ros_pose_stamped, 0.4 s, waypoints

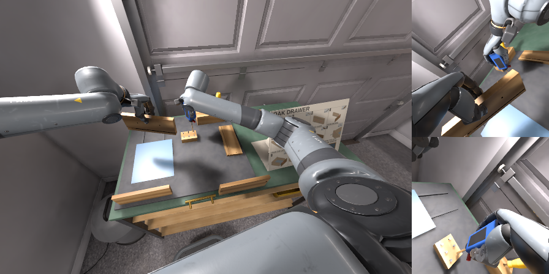R 668 -129 201, 1 -8 -100, 98 21 -1, 37, tips 17 21 123, 26 72 125, 6 76 125, -14 67 122. L 601 56 268, 1 0 -100, -86 51 0, 11, tips 17 -34 123, 25 -62 124, 6 -62 124, -14 -61 121. Base. Camera 125 -26 635, 62 -22 -75, -33 -94 0
right_pose: {position: {x: 0.6680, y: -0.1287, z: 0.2011}, orientation: {x: 0.629, y: 0.776, z: -0.028, w: 0.027}}
right_gripper: {position: 0.0365}
right_thumb: {thumb_x: 0.0174, thumb_y: 0.0208, thumb_z: 0.1232}
right_index: {index_x: 0.0258, index_y: 0.0716, index_z: 0.1247}
right_middle: {middle_x: 0.0056, middle_y: 0.0761, middle_z: 0.1251}
right_ring: {ring_x: -0.0144, ring_y: 0.0674, ring_z: 0.1217}
left_pose: {position: {x: 0.6013, y: 0.0558, z: 0.2681}, orientation: {x: -0.494, y: 0.869, z: -0.001, w: 0.003}}
left_gripper: {position: 0.0112}
left_thumb: {thumb_x: 0.0168, thumb_y: -0.0344, thumb_z: 0.1227}
left_index: {index_x: 0.0249, index_y: -0.0623, index_z: 0.1242}
left_middle: {middle_x: 0.0056, middle_y: -0.0619, middle_z: 0.1243}
left_ring: {ring_x: -0.0138, ring_y: -0.0612, ring_z: 0.1211}
base: {forward: 0.0000, left: 0.0000, turn_left: 0.000}

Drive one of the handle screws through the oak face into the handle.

right_pose: {position: {x: 0.6676, y: -0.1283, z: 0.2025}, orientation: {x: 0.629, y: 0.776, z: -0.027, w: 0.028}}
right_gripper: {position: 0.0223}
right_thumb: {thumb_x: 0.0228, thumb_y: 0.0638, thumb_z: 0.1053}
right_index: {index_x: 0.0229, index_y: 0.0397, index_z: 0.1125}
right_middle: {middle_x: 0.0056, middle_y: 0.0559, middle_z: 0.1185}
right_ring: {ring_x: -0.0143, ring_y: 0.0676, ring_z: 0.1218}
left_pose: {position: {x: 0.6008, y: 0.0563, z: 0.2697}, orientation: {x: -0.494, y: 0.869, z: -0.001, w: 0.003}}
left_gripper: {position: 0.0000}
left_thumb: {thumb_x: 0.0233, thumb_y: -0.0755, thumb_z: 0.0987}
left_index: {index_x: 0.0229, index_y: -0.0345, index_z: 0.1103}
left_middle: {middle_x: 0.0056, middle_y: -0.0470, middle_z: 0.1171}
left_ring: {ring_x: -0.0138, ring_y: -0.0552, ring_z: 0.1191}
base: {forward: 0.0005, left: 0.0000, turn_left: 0.001}
